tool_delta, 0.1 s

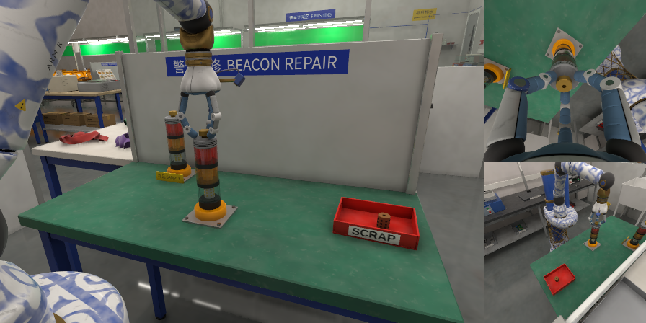R -96 161 685, 0 100 -2, -35 -2 -94, 32, tips 0 -24 147, 21 12 146, -21 12 147. Base. Camera 389, -1 33 94, 100 3 0

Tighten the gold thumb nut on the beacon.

R498499499501500479501i500500500m500500500 B500500500
